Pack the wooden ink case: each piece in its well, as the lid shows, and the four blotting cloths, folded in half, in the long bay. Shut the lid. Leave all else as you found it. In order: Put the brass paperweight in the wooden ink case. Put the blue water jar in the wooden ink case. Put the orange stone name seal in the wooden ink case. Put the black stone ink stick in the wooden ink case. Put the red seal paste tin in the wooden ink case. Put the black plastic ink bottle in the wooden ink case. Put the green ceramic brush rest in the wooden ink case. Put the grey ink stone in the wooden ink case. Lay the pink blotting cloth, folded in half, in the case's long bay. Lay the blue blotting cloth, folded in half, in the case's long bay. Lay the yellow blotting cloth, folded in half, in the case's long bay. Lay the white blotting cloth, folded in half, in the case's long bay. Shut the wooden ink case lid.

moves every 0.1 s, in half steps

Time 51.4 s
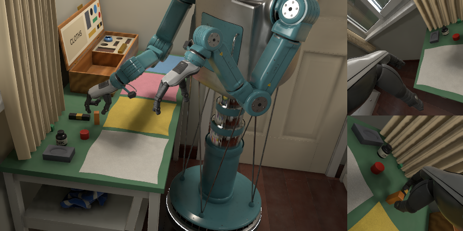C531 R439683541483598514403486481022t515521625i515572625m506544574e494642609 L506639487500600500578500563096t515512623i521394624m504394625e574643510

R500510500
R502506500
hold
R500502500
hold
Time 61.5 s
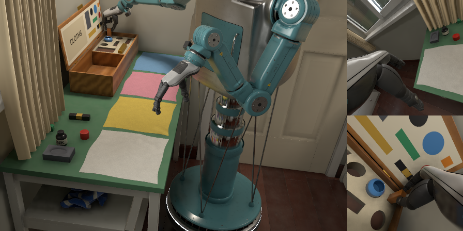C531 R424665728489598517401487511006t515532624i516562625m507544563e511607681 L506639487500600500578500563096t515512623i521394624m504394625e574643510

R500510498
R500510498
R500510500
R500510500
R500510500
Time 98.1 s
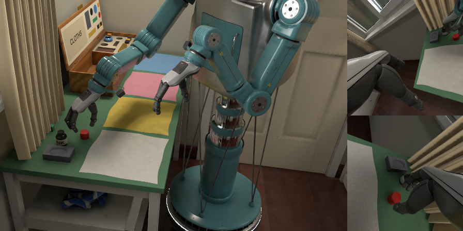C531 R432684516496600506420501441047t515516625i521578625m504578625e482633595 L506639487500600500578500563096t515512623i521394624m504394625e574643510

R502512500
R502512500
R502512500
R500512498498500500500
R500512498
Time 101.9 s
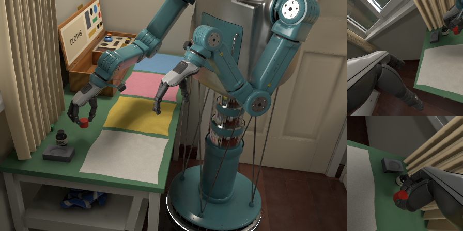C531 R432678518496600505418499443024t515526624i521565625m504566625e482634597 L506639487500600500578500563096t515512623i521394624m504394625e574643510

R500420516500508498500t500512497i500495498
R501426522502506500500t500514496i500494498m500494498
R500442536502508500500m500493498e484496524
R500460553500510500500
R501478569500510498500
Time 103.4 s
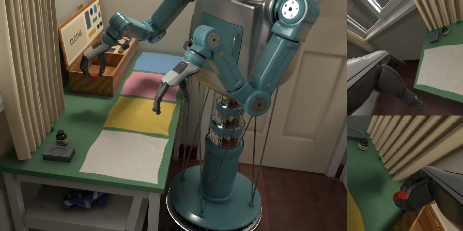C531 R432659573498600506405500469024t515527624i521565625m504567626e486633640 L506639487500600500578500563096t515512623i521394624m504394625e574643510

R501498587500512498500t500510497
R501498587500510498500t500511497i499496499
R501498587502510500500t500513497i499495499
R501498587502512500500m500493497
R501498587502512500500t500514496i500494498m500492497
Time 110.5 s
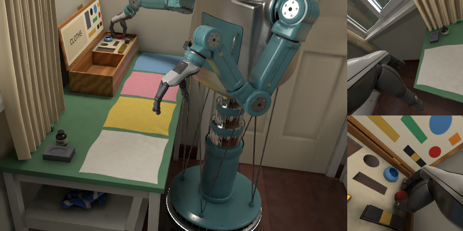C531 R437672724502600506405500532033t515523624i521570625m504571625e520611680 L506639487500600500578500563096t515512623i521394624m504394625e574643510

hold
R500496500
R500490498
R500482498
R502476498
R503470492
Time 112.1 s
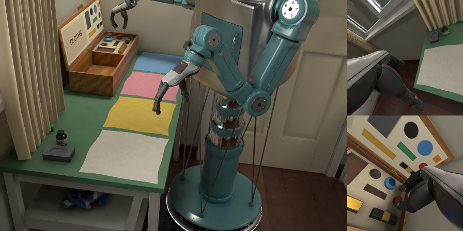C531 R440657717502600506405500532034t515522624i521571626m504571625e529607681 L506639487500600500578500563096t515512623i521394624m504394625e574643510

hold
R500500488500498500500
R498500471500496500500t500498500i500502500m500502500
R498498451498492500500
R496494435498490500500
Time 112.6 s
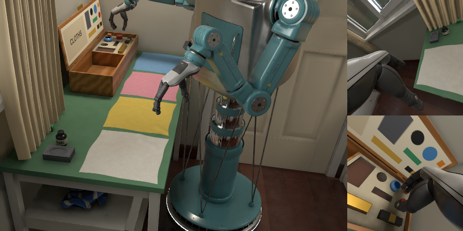C531 R439656709502600506404500529037t515521624i521573626m504573626e530607681 L506639487500600500578500563096t515512623i521394624m504394625e574643510

R495494418498486502500
R494494406498484502500
R493494400496484499500
R495492400496484499500
R495492400496484499500
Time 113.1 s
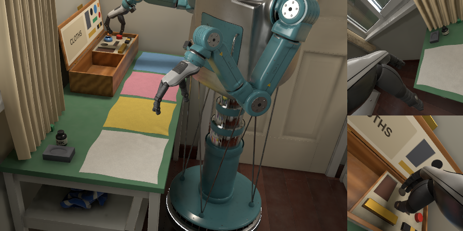C531 R438654684501600504401500515037t515521624i521573626m504573626e534610679 L506639487500600500578500563096t515512623i521394624m504394625e574643510

R495494400496484499500
R493494400496484501500
R493492400498484502500
R493492400498484500500
R493492400496482499500
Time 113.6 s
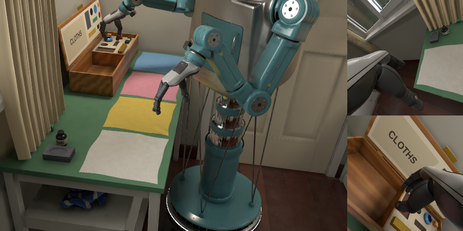C531 R437652657500600502400500501037t515521624i521573626m504573626e531613677 L506639487500600500578500563096t515512623i521394624m504394625e574643510

R495494400496482499500
R495494402496484499500e462506500
R493494402498484500500
R491494399498484500500
R489494399498484500500
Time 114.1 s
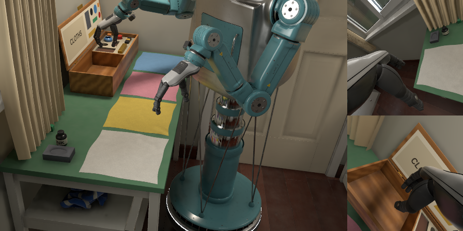C531 R435651631500600501401500486037t515521624i521573626m504573626e520616676 L506639487500600500578500563096t515512623i521394624m504394625e574643510

R487494401498484500500
R487494401498484500500
R487494401500484500500
R487494399500482500500
R489494399498482500500
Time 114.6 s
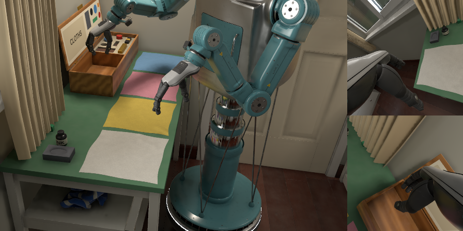C531 R432649605500600501404500471037t515521624i521573626m504573626e499617671 L506639487500600500578500563096t515512623i521394624m504394625e574643510

R487496401498484500500
R487496401498484500500
R487494401498484502500
R487494401498484502500
R489496399498484500500
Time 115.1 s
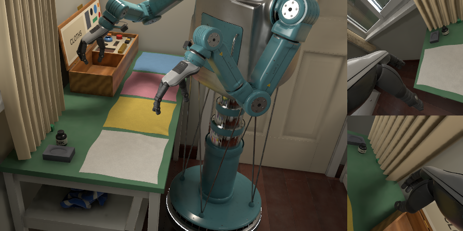C531 R429648579500600501409500458037t515521624i521573626m504573626e480619656 L506639487500600500578500563096t515512623i521394624m504394625e574643510

R489496399498482500500
R487494399498482500500
R487494399498484500500
R489494399500484500500
R489494403500484500500
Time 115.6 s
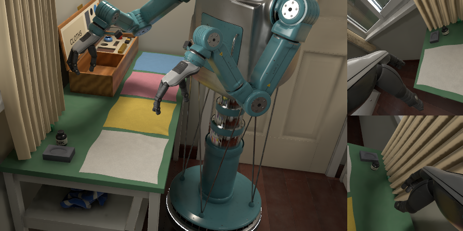C531 R426647552500600501417501444037t515521624i521573626m504573626e470624632 L506639487500600500578500563096t515512623i521394624m504394625e574643510

R489496413498486502500
R493496430498488502500
R495496453
R496498471500496500500
R498500486
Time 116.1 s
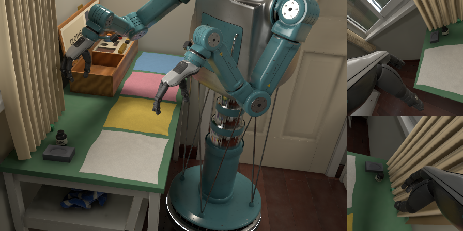C531 R425646538500600501421500438037t515521624i521573626m504573626e466624618 L506639487500600500578500563096t515512623i521394624m504394625e574643510

R499500496498498500500
R500500500
hold
hold
B503503500
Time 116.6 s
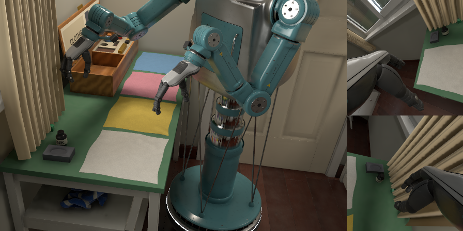C531 R425646538500600500422500438037t515521624i521573626m504573626e467624617 L506639487500600500578500563096t515512623i521394624m504394625e574643510

B512512500
B523522500
B531529499
B532531499
B526525500
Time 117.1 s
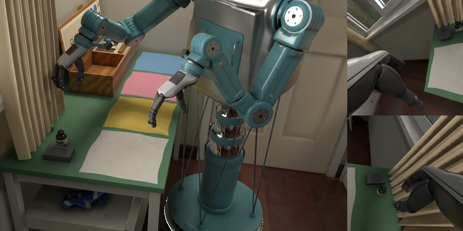C531 R422646518500600500422500438037t515521624i521573626m504573626e464624601 L504640468500600500578500563096t515512623i521394624m504394625e572643493

B514514500
hold
hold
hold
hold
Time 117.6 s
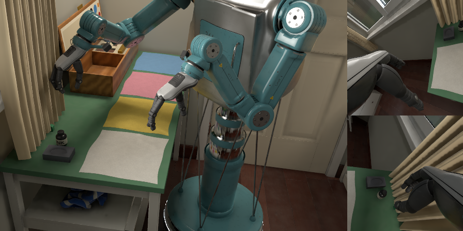C531 R422646516500600500422500438037t515521624i521573626m504573626e464624596 L503639466500600500578500563096t515512623i521394624m504394625e571643488

hold
hold
hold
hold
R500502500 L500502500
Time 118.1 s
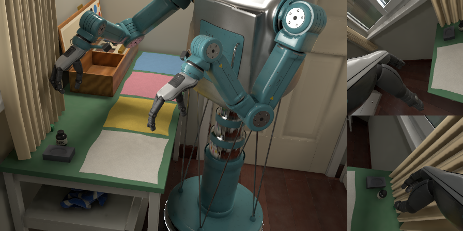C531 R422646516500600500422500438037t515521624i521573626m504573626e464624596 L503639465500600500578500563096t515512623i521394624m504394625e571643488

R500512500e503516496 L500512500e497510506
R500528500e505538493 L500528500e494528511
R500546500e505554491 L498544500e494544515
R498554500e505560493 L498554500e498550516
R500554500e505560493 L500554500e498550514
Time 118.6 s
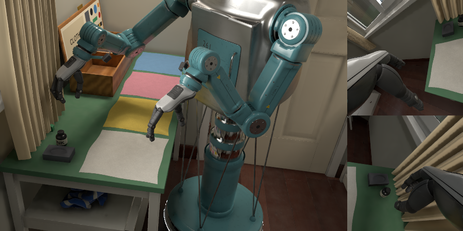C531 R422657516500600500422500438037t515521624i521573626m504573626e465634594 L503650465500600500578500563096t515512623i521394624m504394625e571652491

R500548500e503556492 L502548500e496548512
R500540500e499552492 L500540500500500500500e490544511
R500526500e495548491 L500528500e480542509
Re498532490 Le480526509
hold
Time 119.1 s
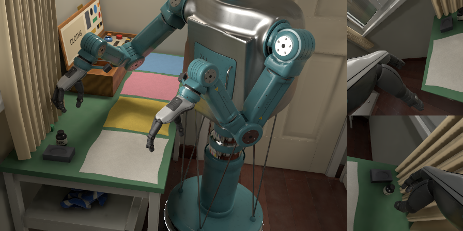C531 R422664516500600500422500438037t515521624i521573626m504573626e465647593 L503657465500600500578500563096t515512623i521394624m504394625e568662494

hold
hold
hold
R500502500 L500502500
R498504498
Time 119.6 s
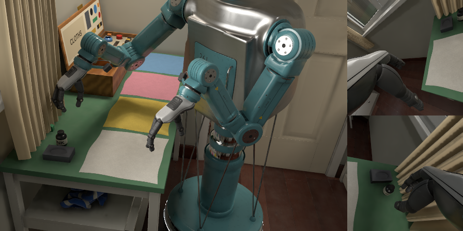C531 R422664516500600500422500438037t515521624i521573626m504573626e465647592 L503657465500600500578500563096t515512623i521394624m504394625e568662494

R495508493500498500500
R490514486500496500500
R487520478500494500500
R482526473500492500500
R479532466500492500500
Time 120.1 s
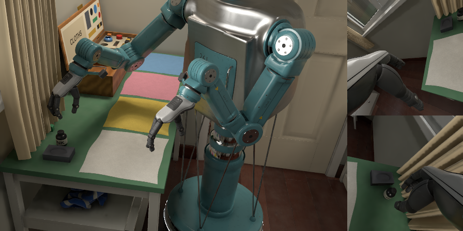C531 R419669511500600500425500434037t515521624i521573626m504573626e465647589 L503657465500600500578500563096t515512623i521394624m504394625e568662494

R479532466500492500500
R482528471500492500500
R485520477500494502500
R490514484500496502500
R495506493
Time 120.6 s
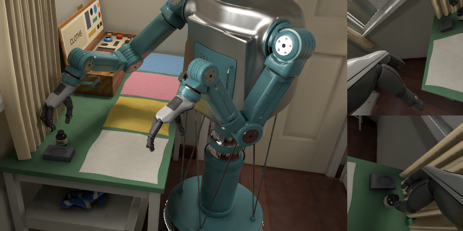C531 R415674504500600501428500430037t515521624i521573626m504573626e464646584 L503657465500600500578500563096t515512623i521394624m504394625e568662494

R498502498498498500500
hold
R500502500500500500500
R500500500
R500500500
R500502500
R500508500
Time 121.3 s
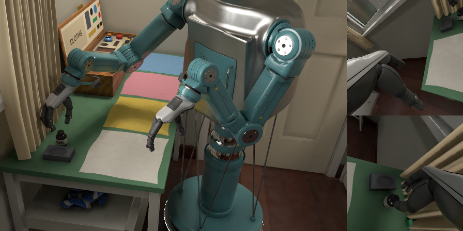C531 R415675504500600500429500430037t515521624i521573626m504573626e464646584 L503657465500600500578500563096t515512623i521394624m504394625e568662494

R500512500
R500512500
R500510500
R500512500
R500512500
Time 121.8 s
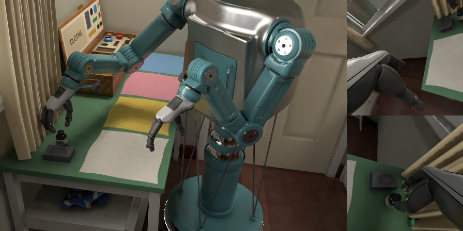C531 R415678504500600500429500430037t515521624i521573626m504573626e465646584 L503657465500600500578500563096t515512623i521394624m504394625e568662494

R500512500
R500512500
R500514500
R500512500
R500512500
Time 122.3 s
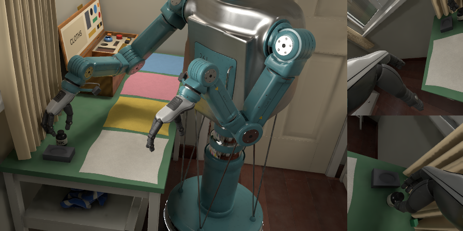C531 R415681504500600500429500430037t515521624i521573626m504573626e466647584 L503657465500600500578500563096t515512623i521394624m504394625e568662494

R500510500
R500510500
R500508500
hold
hold
